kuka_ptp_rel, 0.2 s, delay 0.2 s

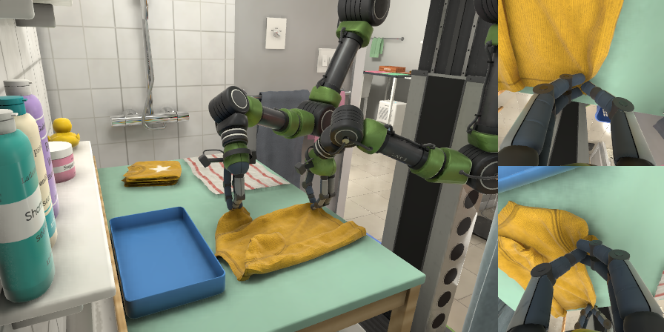R joints -16 24 85 36 -89 120, 594 -3 865, 0 0 -100, -14 -99 0, 0, tips 0 -1 141, 12 2 145, -12 2 144. L joints -25 -9 121 33 -88 129, 370 18 835, 0 0 -100, 13 -99 0, 0, tips 0 8 145, 12 -3 146, -12 -3 146. Torso joints 602. Base. Camera 895 693 1238, -41 -85 -34, -91 42 3

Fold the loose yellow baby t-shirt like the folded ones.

R: PTP_REL {A1 0.02, A2 0.87, A3 -1.61, A4 0.72, A5 -1.12, A6 -2.52}
R: GRIP(46.7)
R: SET_index({index_x 0.0, index_y 5.4, index_z 0.2})
R: SET_middle({middle_x 0.0, middle_y 5.7, middle_z 0.4})
